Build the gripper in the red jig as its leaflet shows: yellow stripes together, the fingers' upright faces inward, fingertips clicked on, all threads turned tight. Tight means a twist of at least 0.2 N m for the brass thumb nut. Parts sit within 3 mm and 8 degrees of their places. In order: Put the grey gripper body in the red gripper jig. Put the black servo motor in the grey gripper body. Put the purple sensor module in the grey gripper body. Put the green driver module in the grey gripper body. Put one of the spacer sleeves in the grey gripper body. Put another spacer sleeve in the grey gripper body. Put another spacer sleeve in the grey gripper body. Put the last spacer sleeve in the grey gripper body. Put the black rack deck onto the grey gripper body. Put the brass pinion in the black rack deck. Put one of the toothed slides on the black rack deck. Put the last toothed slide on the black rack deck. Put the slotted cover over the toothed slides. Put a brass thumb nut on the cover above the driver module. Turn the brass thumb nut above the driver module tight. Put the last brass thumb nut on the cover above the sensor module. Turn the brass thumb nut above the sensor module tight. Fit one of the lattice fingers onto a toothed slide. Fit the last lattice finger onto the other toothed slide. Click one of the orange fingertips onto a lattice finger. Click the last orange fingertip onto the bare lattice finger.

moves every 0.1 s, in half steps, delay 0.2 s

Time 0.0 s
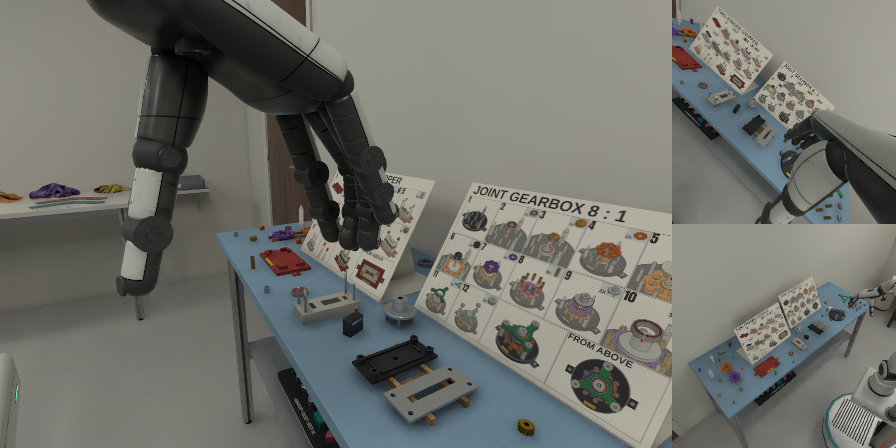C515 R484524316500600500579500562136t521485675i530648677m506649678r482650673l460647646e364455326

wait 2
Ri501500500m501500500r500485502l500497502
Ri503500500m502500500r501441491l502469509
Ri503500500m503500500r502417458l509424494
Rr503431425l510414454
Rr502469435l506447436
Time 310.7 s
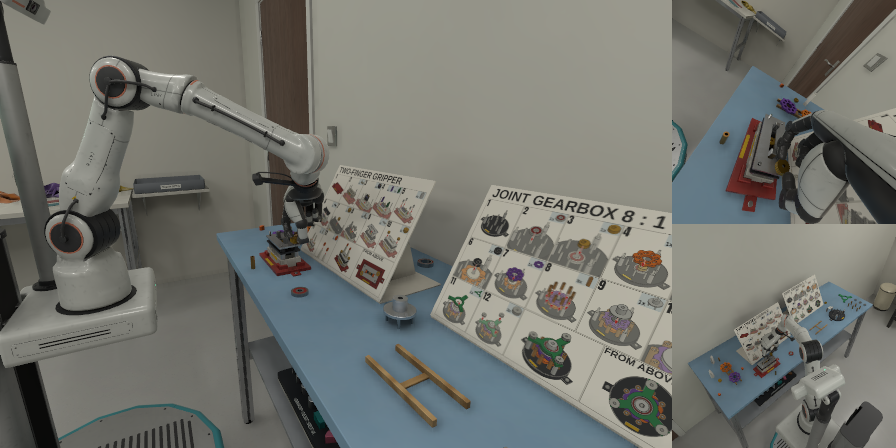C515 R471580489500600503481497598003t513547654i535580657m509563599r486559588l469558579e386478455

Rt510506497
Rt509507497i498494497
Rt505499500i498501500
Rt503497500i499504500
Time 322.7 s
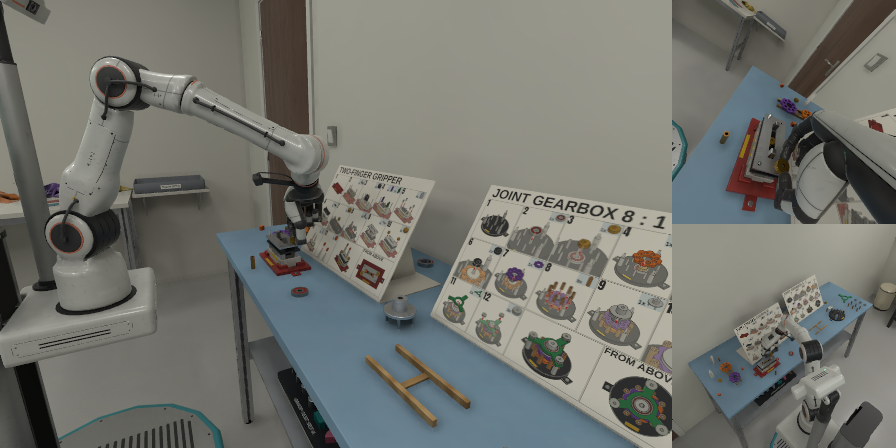C515 R471580489500600503481497598007t519544654i528582656m509563599r486559588l469558579e386478454

Rt502496500i500506500
Rt500496500i501505500
Rt496498500i505502500
Rt490502500i510498500
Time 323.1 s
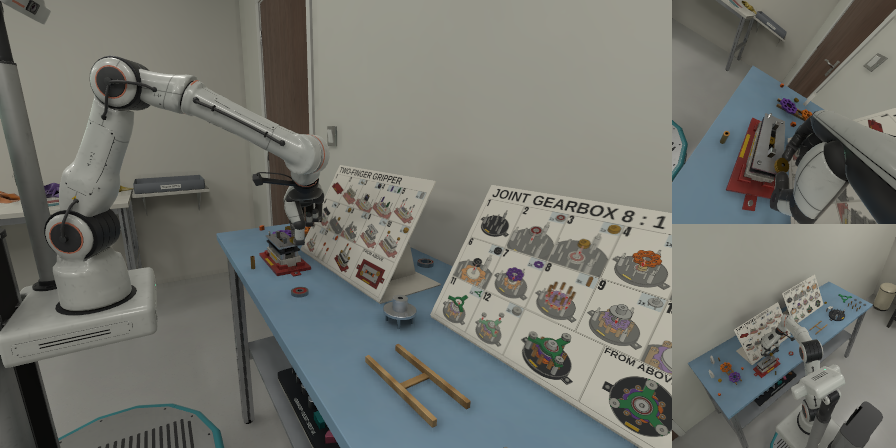C515 R471580489500600503481497598011t523541654i525585656m509563599r486559588l469558579e386479454

Rt487505500i513495500
Rt489506500i509494500
Rt496506499i503494499
R498500499t502508499i497492498
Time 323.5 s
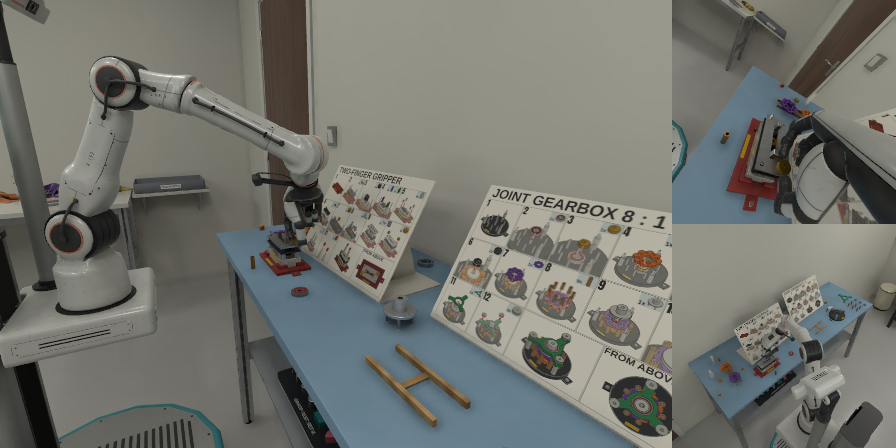C515 R471581489500600503481497598011t514542654i536585656m509563599r486559588l469558579e386478454

Rt506509498i495491497
Rt507506499i495493498
hold
Rt507505498i495495497
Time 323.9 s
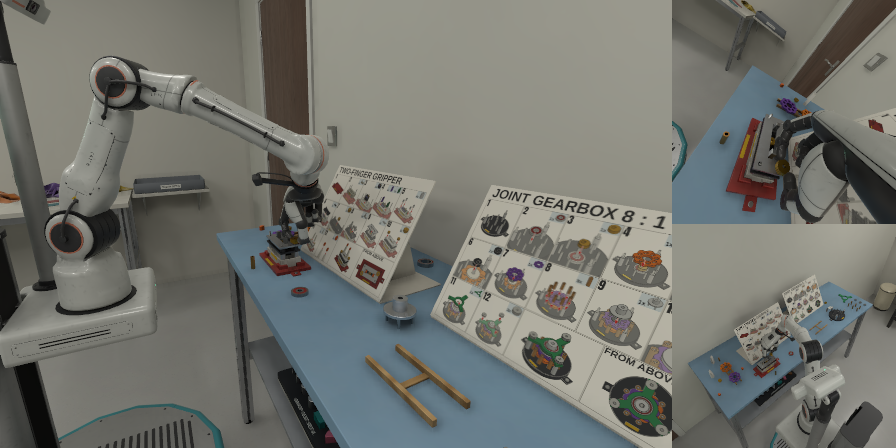C515 R471581489500600503481497598001t510548654i538578656m509563599r486559588l469558579e386478455

Rt509504498i495496497
Rt510504498i494496497
Rt511504498i495496497
Rt510505497i495495497
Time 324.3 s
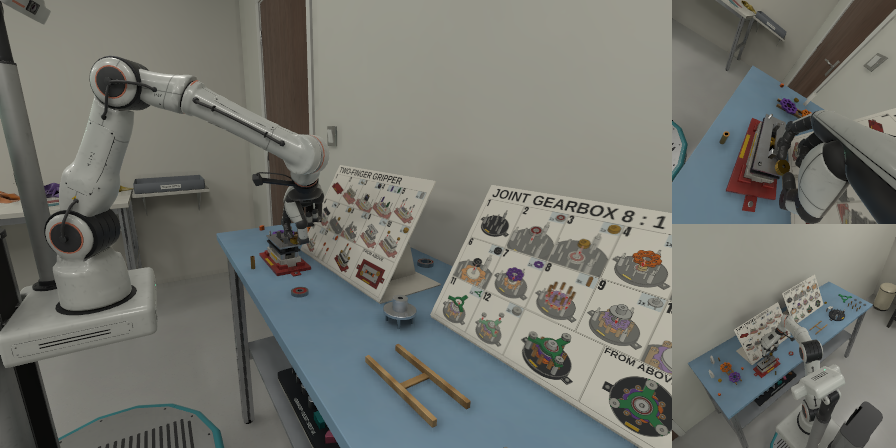C515 R471581489500600503481497598003t512547654i535580656m509563599r486559588l469558579e386478455

Rt510506497i496495497
Ri497494497
Rt504499500i497501500
Rt503497500i499504500
